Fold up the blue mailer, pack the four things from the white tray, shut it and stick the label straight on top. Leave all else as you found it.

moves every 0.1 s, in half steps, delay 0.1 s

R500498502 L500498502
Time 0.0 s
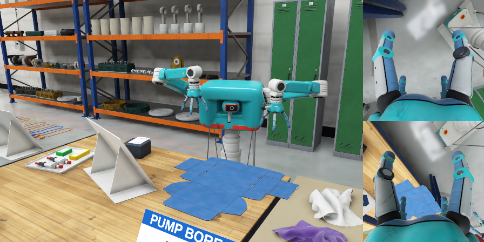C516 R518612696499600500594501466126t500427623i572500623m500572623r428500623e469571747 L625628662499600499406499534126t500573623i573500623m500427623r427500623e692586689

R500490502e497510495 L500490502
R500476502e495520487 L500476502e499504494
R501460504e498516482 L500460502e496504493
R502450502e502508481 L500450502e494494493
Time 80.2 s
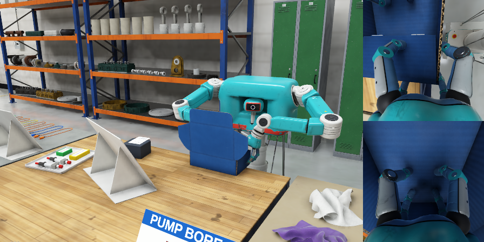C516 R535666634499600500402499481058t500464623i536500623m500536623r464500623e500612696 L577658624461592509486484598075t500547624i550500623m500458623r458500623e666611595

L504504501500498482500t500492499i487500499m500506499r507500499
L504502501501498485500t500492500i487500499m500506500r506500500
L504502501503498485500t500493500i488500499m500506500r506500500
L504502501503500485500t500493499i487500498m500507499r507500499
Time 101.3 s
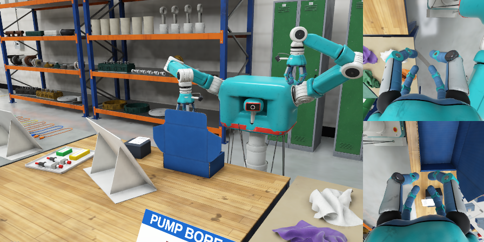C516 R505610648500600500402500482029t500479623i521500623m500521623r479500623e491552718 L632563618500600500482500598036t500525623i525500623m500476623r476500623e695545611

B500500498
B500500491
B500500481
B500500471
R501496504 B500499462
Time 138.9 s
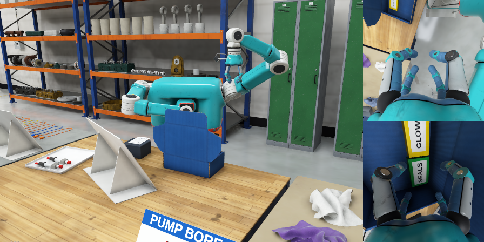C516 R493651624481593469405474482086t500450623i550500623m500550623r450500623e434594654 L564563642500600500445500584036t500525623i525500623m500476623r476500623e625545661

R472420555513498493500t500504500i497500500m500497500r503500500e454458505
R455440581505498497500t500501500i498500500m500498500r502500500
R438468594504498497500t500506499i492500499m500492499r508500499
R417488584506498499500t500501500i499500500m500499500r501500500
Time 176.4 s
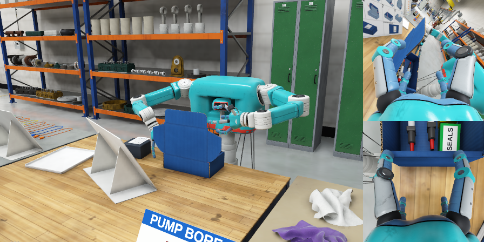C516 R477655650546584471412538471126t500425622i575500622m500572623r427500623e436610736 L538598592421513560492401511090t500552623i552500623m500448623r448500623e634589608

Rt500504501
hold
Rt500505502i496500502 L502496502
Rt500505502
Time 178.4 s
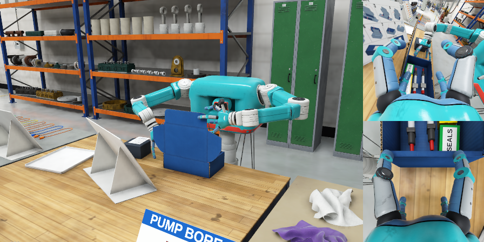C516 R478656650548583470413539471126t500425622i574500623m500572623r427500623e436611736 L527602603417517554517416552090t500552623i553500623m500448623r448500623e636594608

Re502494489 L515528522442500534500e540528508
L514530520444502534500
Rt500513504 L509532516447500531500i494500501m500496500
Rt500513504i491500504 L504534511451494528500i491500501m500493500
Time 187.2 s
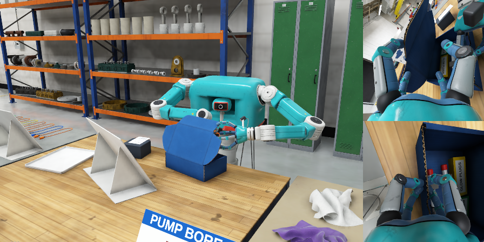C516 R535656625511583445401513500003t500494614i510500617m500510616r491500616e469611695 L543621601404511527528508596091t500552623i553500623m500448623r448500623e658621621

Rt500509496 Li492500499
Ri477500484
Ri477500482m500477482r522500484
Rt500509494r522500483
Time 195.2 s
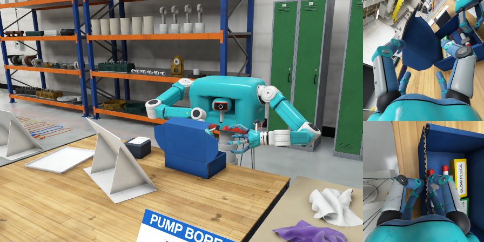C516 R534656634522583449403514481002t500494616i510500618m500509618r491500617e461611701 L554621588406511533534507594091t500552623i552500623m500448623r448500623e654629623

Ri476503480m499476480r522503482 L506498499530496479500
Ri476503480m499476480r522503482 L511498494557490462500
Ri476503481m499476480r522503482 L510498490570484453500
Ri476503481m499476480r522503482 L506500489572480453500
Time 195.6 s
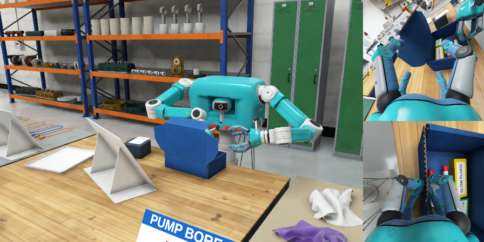C516 R534656634522583449403514481002t500494616i510500618m500509618r491500617e461611701 L556622587408519533528473592091t500552623i552500623m500448623r448500623e656624621

Rt500507496i476503481m499476480r522503482 L502500487570478453500
Ri476503481m499476480r522503482 L497500486570476453500
Ri476503481m499476480r522503482 L493500487570472453500
Ri476503480m499476480r522503482 L494500489568468453500
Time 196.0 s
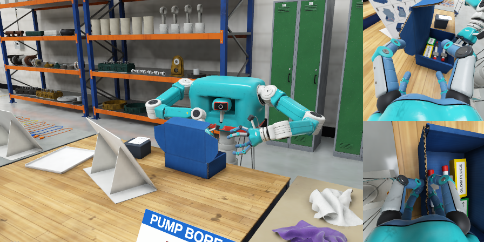C516 R534656634522583449403514481002t500494616i510500618m500509618r491500617e461611701 L555623584412534533495424565091t500552623i552500623m500448623r448500623e656613617

Ri476503480m499476480r522503482 L494500489566466454500
Ri476503480m499476480r522503482 L493500487564464454500e483452485
Ri476503481m499476480r522503482 L492500489562460455500
Ri476503481m499476480r522503482 L492500489562456455500
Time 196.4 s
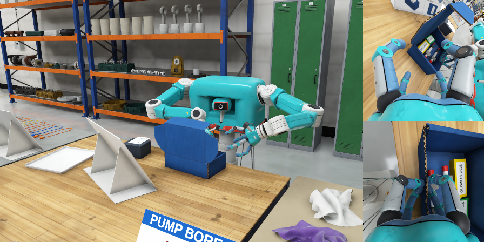C516 R534656634522583449403514481002t500494616i510500618m500509618r491500617e461611701 L554624581418548531455412516091t500552623i552500623m500448623r448500623e652603613

Ri476503481m499476480r522503482 L490502490560454455500
Ri476503480m499476479r522503482 L489500488558452455500
Ri476503481m499476480r522503482 L490498490556450456500
Ri476503481m499476480r522503482 L492500489554446456500
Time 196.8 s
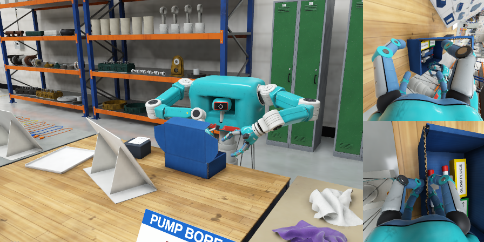C516 R534656634522583449403514481002t500494616i510500618m500509618r491500617e461611701 L552625578426561529433438459091t500552623i552500623m500448623r448500623e647595610

Ri476503481m499476480r522503482 L492500489552444457500
Ri476503480m499476479r522503482 L488502492549446459500
Ri476503480m499476479r522503482 L474512513535466470500
Ri476503481m499476480r522503482 L460522533521488481500
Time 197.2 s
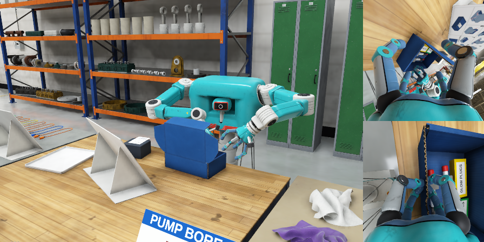C516 R534656634522583449403514481002t500494616i510500618m500509618r491500617e461611701 L549626576436572527445481419091t500552623i552500623m500448623r448500623e640588609

Ri476503481m499476480r522503482 L452526543514498487500
Ri476503480m499476479r522503482 L454520542516494489500
Ri476503480m499476479r522503482 L470502543531466481500e483484497
Ri476503480m499476479r522503482 L486482542542438475500
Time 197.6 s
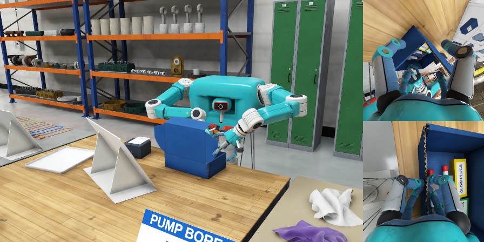C516 R534656634522583449403514481002t500494616i510500618m500509618r491500617e461611701 L539632585442574534450500414091t500552623i552500623m500448623r448500623e632589607

Ri476503481m499476480r522503482 L493478536533432481500
Ri476503481m499476480r522503482 L492488530516438491500
Ri476503480m499476479r522503482 L489492527508442498500
Ri476503480m499476479r522503482 L489494525506444501500
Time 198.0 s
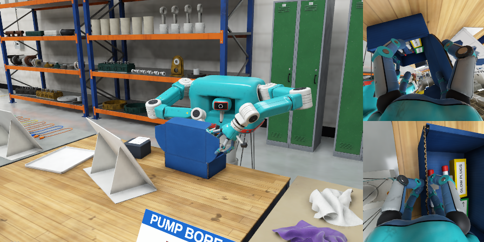C516 R534656634522583449403514481002t500494616i510500618m500509618r491500617e461611701 L537629592437575519497522403091t500553623i552500623m500448623r449500623e637581608

Ri476503480m499476479r522503482 L488494523506448501500r499500500e504444511
Rt500506496i476503481m499476480r522503482 L488494519504454501500e490438512
Ri476503480m499476479r522503482 L487496517504458499500t500497500
Ri476503480m499476479r522503482 L489496515504460499500r498500499
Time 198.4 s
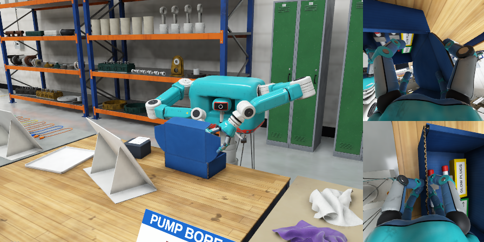C516 R534656634522583449403514481002t500494616i510500618m500509618r491500617e461611701 L534629595433574497532526409093t500554623i552500623m500448623r449500623e639570611

Ri476503481m499476480r522503482 L487496517504460499500r497500499
Ri476504481m499476480r522503482 L489496515502464500500t500497500e476482503
Ri476504480m499476479r522504482 L488496511500470502500t500497501r496500500
Ri476504480m499476479r522504482 L489498508500474502500
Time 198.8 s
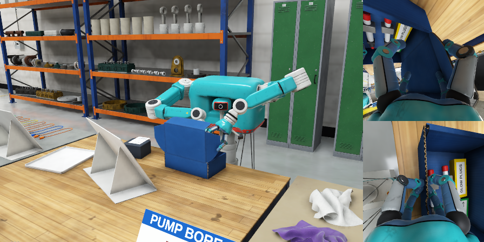C516 R534656634522583449403514481002t500494616i510500618m500509618r491500617e461611701 L532628598436574481555527421091t500553623i552500623m500448623r449500623e633561613

Ri476504480m499476479r522504482 L489498508500476500500t500497501e488526490
Ri476504480m499476479r522504482 L487498509500478500500e494552483
Ri476504480m499476479r522504482 L486500511500478500500r497500500e497588476
Ri476504480m499476479r522504482 L486498509500478500500e493620475
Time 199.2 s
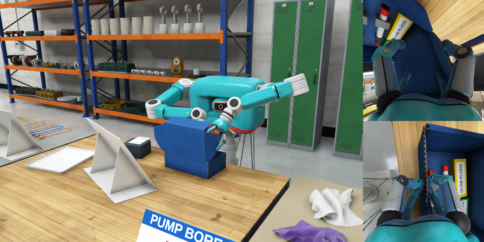C516 R534656634522583449403514481002t500494616i510500618m500509618r491500617e461611701 L529628599440574470568527431090t500552624i552500623m500448623r448500623e631567611

Ri476504480m499476479r522504482 L489498506500476500500e486634482
Ri476504480m499476479r522504482 L501502514493502493500e491618494
Ri476504480m499476479r522504482 L509514533480546482500t500498500e508566500
Ri476504480m499476479r522504482 L511514533480554480500r499500500
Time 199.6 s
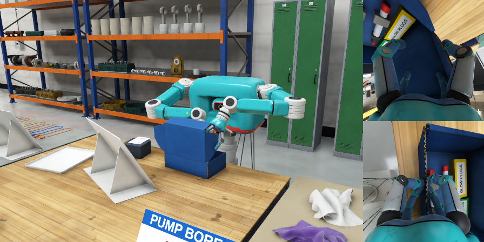C516 R534656634522583449403514481002t500494616i510500618m500509618r491500617e461611701 L528629602444575465570521432091t500552624i552500623m500448623r446500623e629592607

Ri476504480m499475479r522504482 L506506517490528490500r501500500
Ri476504480m499475479r522504482 Lr502500500
Ri476504480m499475479r522504482 Lt500496499
Ri476504480m499475479r522504482
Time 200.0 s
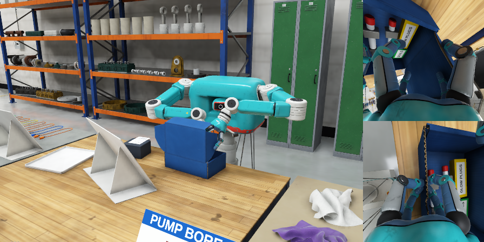C516 R534656634522583449403514481002t500494616i510500618m500509618r491500617e461611701 L529631605443576470557511418091t500553623i552500623m500448623r447500623e631593607

Ri476504480m499475479r522504482 L506504509493526493500
Ri476504480m499475479r522504482 L517512523482566483500
Ri476504480m499475479r522504482 L522514526477588478500e527472503
Ri476504480m499475479r522504482 L520514518475592479500t500497501e519470502
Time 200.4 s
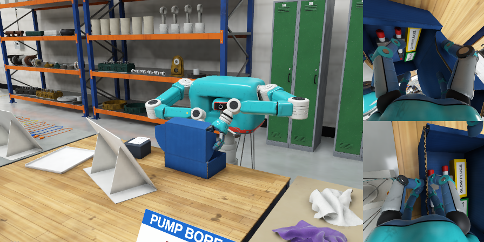C516 R534656634522583449403514481002t500494616i510500618m500509618r491500617e461611701 L531633608442579482529499404091t500552622i552500623m500448623r447500623e634592608

Ri476504480m499475479r522504482 L516512509474592481500
Ri476504481m499475479r522504482 L512512500470592484500
Ri476504481m499475479r522504482 L506512491469592488500
Ri476504480m499475479r522504482 L500510482467594490500
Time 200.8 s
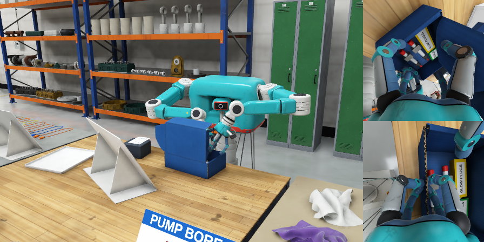C516 R534656634522583449403514481002t500494616i510500618m500509618r491500617e461611701 L535637609448585502461478411089t500551623i552500623m500448623r447500623e635588608

Ri476504480m499475479r522504482 L492506473466594495500
Ri476504480m499475479r522504482 L482504463467590501500t500501500
Ri476504481m499475479r522504482 L477506458470582504500t500503500
Ri476504481m499475479r522504482 L473504459476560505500t500505500
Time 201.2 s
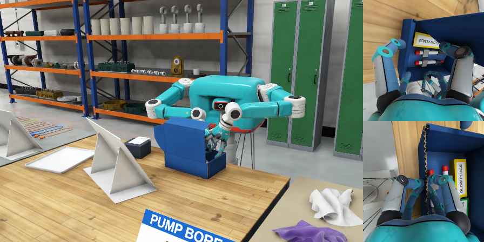C516 R534656634522583449403514481002t500494616i510500618m500509618r491500617e461611701 L532639603455589514415463462086t500547623i552500623m500448623r447500623e629591607

Ri476504480m499475479r522504482 L475502468485538505500t500511500i506500500m500494500r495500500
Ri476504480m499475479r522504482 L487498484493518504500t500521499i514500500m500486500r486500500
Ri476504480m499475479r522504482 L499498494t500531496i520500500m500480500r481500500
Ri476504480m499475479r522504482 L502496500498500500500t500528495r485500500
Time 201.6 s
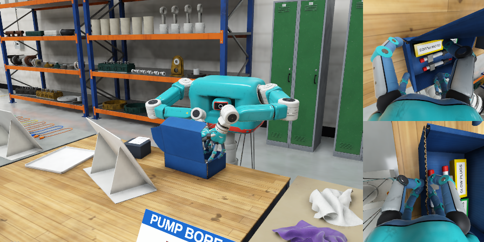C516 R534656634522583449403514481001t500494616i510500618m500509618r491500617e461611701 L528639597457589516410458487106t500558624i561500624m500439624r439500624e622593607

Ri476504480m499475479r522504482 Lt500516496
Ri476504480m499475479r522504482 Lt500505498
Ri476504480m499475479r522504482 Lt500500499
Ri476504480m499475479r522504482 L500498500t500499500
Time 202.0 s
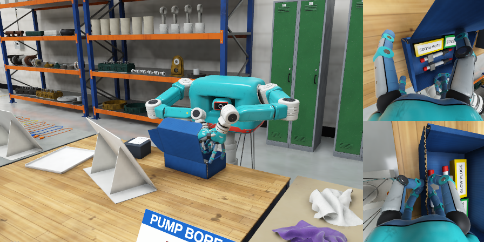C516 R534656634522583448403514481001t500494616i510500618m500509618r491500617e461611701 L528639597456589516410458488126t500577621i573500623m500427623r427500623e622593607

Ri476504480m499475479r522504482 L509498504
Ri476504480m499475479r522504482 L532500516504498499500t500498501
Ri476504480m499475479r522504482 L555502521508498498500t500497502
Ri476504480m499475479r522504482 L566502513514500497500t500497502
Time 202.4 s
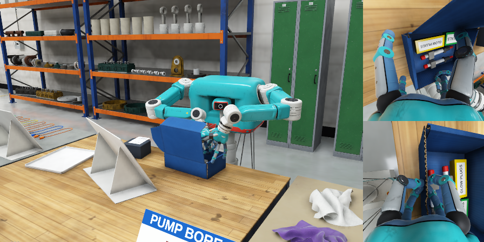C516 R534656634522583448403514481001t500494616i510500618m500509618r491500617e461611701 L533640599456588517410458487126t500575622i573500623m500427623r427500623e625593607

Ri476504480m499475479r522504482 L563504499518500496500t500498501
Ri476504480m499475479r522504482 L549512480518500496500
Ri476504480m499475479r522504482 L534520468516502499500t500499500
Ri476504481m499475479r522504482 L518528476512504500500
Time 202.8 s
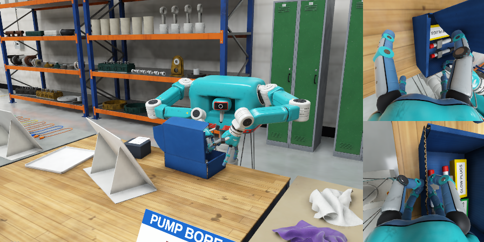C516 R534656634522583448403514481001t500494616i510500618m500509618r491500617e461611701 L545642597458586528409462482126t500572623i573500623m500427623r427500623e635595608

Ri476504481m499475479r522504482 L510532488508506500500t500501500
Ri476504480m499475479r522504482 L507530496t500501500
Ri476504480m498475479r522504482 L508526500
Rt500505496i476504480m498475479r522504482 L507522505
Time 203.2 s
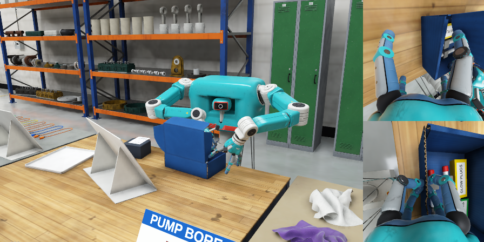C516 R534656634522583449403514481001t500494616i510500618m500509618r491500617e461611701 L547649594459585534409462483126t500573623i573500623m500427623r427500623e634600608

Ri476504481m498475479r522504482 L505518505
Ri476504481m498475479r522504482 L503516504
Ri476504481m498475479r522504482 L500516502
Ri477504481m498475479r522504482 L500516502
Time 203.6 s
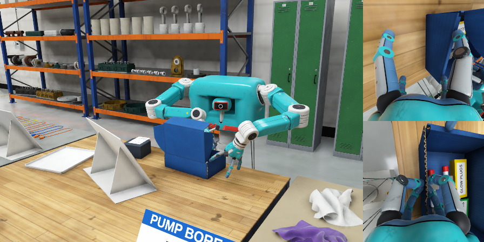C516 R534656634522583449403514481002t500494616i510500618m500509618r491500617e461611701 L547653595458585533409462483126t500574623i573500623m500427623r427500623e635602609

Ri477504481m498475479r522504482 L502516502
Ri476504481m498475479r522504482 L502514502499500496500
Ri476504481m498475479r522504482 Lt500497501r504500501
Rt500505497i476504481m498475479r522504482 Lt500496502
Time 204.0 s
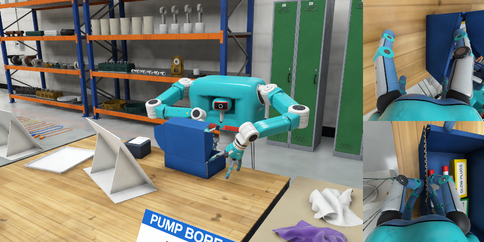C516 R534656634522583448403514481002t500494616i510500618m500509618r491500617e461611701 L547654594457584534410460483126t500575622i573500623m500427623r424500622e635603609

Ri476504481m498475479r522504482 Lt500495502r505500502
Rt500503498i483502488m499482487r516502489
Rt500501500i496501498m500495498r504501498 Lt500494502r506500503
Rt500499500i501500500m500501500r499500500 L503514504
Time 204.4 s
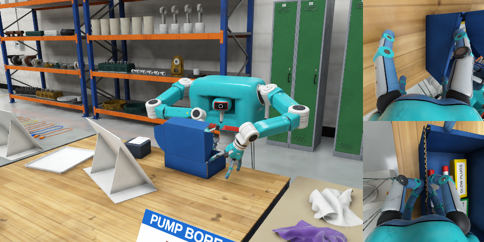C516 R534656634522583448403514481002t500494616i510500618m500509618r491500617e461611701 L547654594457584534410460483126t500575622i573500623m500427623r425500622e635603609

Rt500498500i502500500m500502500r498500500 Lt500494502r507500503
R502498502t500497500i503500500m500503500r496500501 Lt500494503
Rt500493501i505500500m500506500r493500501 Lt500493503r508500503
Rt500488504i510500502m500511502r490500503
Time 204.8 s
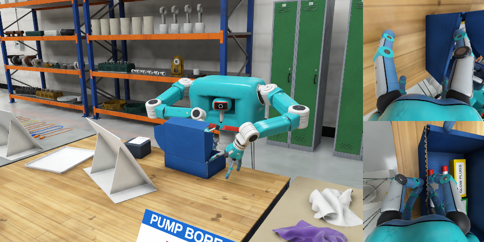C516 R534656634521583448403513481008t500491616i514500619m500513619r488500618e461611701 L547654594457583534410460483126t500575622i573500623m500427623r425500622e635603609

Rt500487505i513500503m500514504r489500504 Lt500492503r509500504
Rt500489505i513500504m500510504r491500504
Rt500493503r494500503 Lt500492503r509500504
R498490502t500490502i507500501m500507501r490500502 Lt500492503r510500504
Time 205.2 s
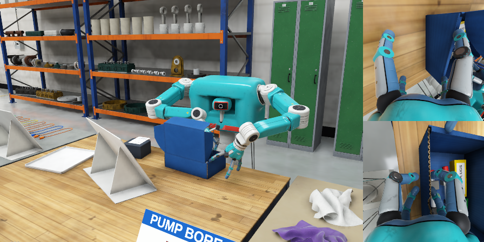C516 R534656634522583448403513481035t500477622i527500623m500525622r477500622e461611701 L547654594456583534410460483126t500574623i573500623m500427623r425500623e635603609

R494462511 Lt500491503
R482436522498496502500i502500500
R454434536496488503500 Lr510500504
R430442547493480506500t500495500i505500500m500506500r494500500e425458560 Lr511500503
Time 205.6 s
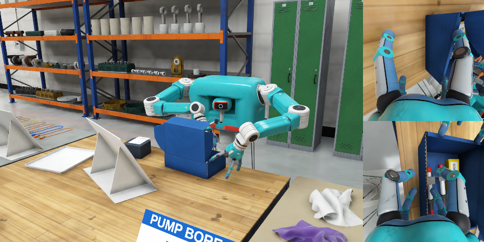C516 R531646638522582448403512478049t500469623i532500623m500531623r469500623e459607702 L547654594456583534410460483126t500573623i573500623m500427623r426500623e635603609

R414456548491476506500t500487500i513500500m500514500r486500500e418460580 Lt500491503
R409468545489476506500t500480500i520500500m500520500r480500500
R404482542489476506500 Lr511500504
R400488541489476508500
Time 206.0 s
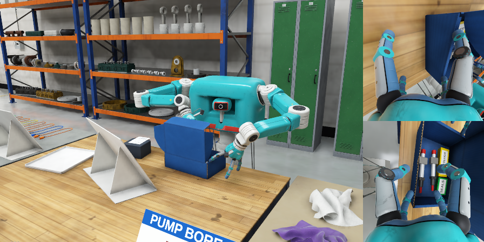C516 R512638648528579446408506461079t500453624i546500624m500545623r455500624e442599718 L547654595456583534410460483126t500573623i573500623m500427623r426500622e635603609

R399490537489478508500
R397488527489478506500 Lr512500504
R396484511489476506500 Lt500490503
R396478493487478509500
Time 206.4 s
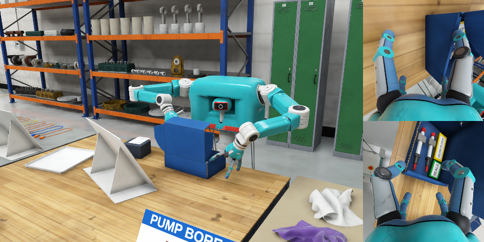C516 R490635656533577445416498446091t500448623i552500623m500552623r448500623e431595742 L547654595456583534410460483126t500573623i573500623m500427623r426500623e635603609

R399476474486478509500 L502516502r512500504
R403472463487478509500
R403472457487478509500 Lt500490504
R424478456489480506500
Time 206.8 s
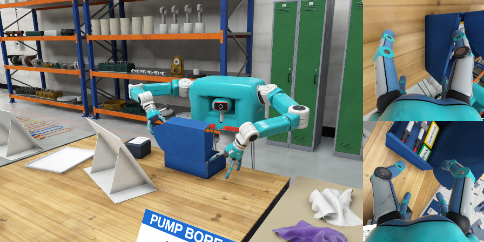C516 R468630650539573444427487433091t500448623i552500623m500552623r448500623e430593750 L547654595456583534410460483126t500573623i573500623m500427623r427500623e635603609

R481500459500488498500e508510460
R533520461511496492500e512510449 Lr513500505
R551528461514500491500e515512444
R550524467518510486500
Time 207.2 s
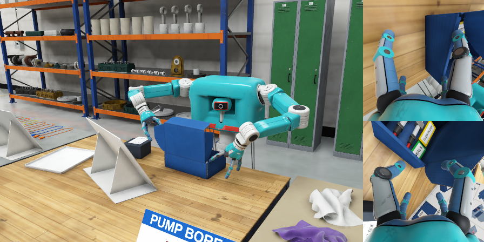C516 R467631641545573449432491427091t500448623i552500623m500552623r448500623e432596742 L547654594456583534410460483126t500573623i573500623m500427623r426500623e635603609

R547498482529540472500
R542480495534564465500 Lt500490503
R535482499523566475500 Lr514500504
R530492496512560487500
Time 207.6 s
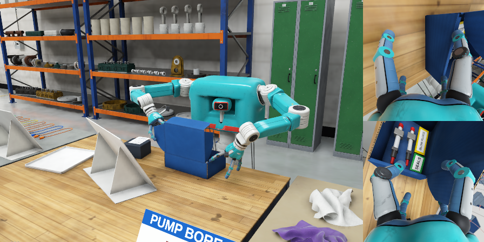C516 R476631638543574448413518454091t500448623i552500623m500552623r448500623e434594735 L547654594456583534410460483126t500573623i573500623m500427623r427500623e635603609

R527494494504556491500
R527496494502556491500
R529498492502562491500e509512476
R530498488503566493500m500497500e519550455
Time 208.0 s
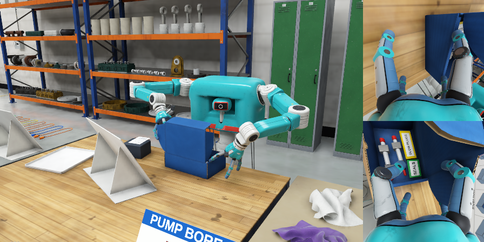C516 R481630636521574436403524496094t500448623i552500623m500555623r448500623e434588733 L547654595456583534410460483126t500573623i573500623m500427623r427500623e635603609

R527498482501568494500m500495501e530566439
R526498478499566496500m500494501e546588427
R523498475500562498500m500493501e579636418
R520498478502560498500i503500500m500492501e608654421
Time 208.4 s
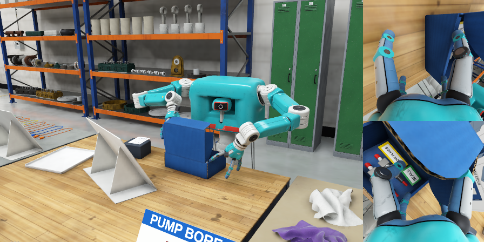C516 R487629632491573432413527541096t500448623i550500623m500557623r448500623e440601721 L547654594456583534410460483126t500573623i573500623m500427623r427500623e635603609

R512502487502540498500m500491501e584600450
R505502497502516500500i504500500m500491500e535536483
R498502500502504500500
Rm500493500 Lr514500504
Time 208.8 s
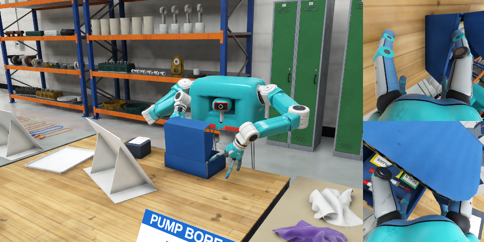C516 R489629630476573437425527560091t500448623i551500623m500552623r448500623e456622710 L547654595456583534410460483126t500573623i573500623m500427623r427500623e635603609

hold
Ri503500499
Rm500496500
R509504502504484507500e505514503
R525514511513452522500i503500500m500497500e500514510 Lr514500505
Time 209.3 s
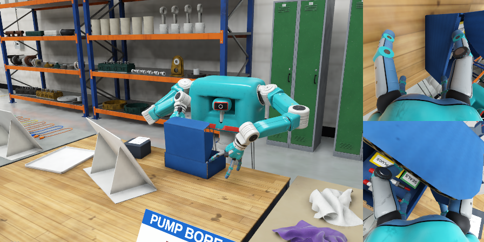C516 R489630631476574437425527560090t500448623i552500623m500550623r448500623e456622711 L547654595456583534410460483126t500573623i573500623m500427623r427500623e635603609

R537520521517424533500e481496518
R534520526517408535500i499500500m500497500
R524520526517402533500
R515518523515402532500i497500501
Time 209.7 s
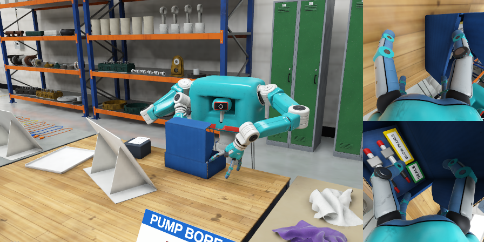C516 R495634635492578437402503517091t500448623i555500623m500552623r448500623e452622714 L547654595456583534410460483126t500573623i573500623m500427623r427500623e635603609

R506516519513402532500
R496514511509402535500m500497501 Lt500491502
R488512500503402536500
R480510490497402537500
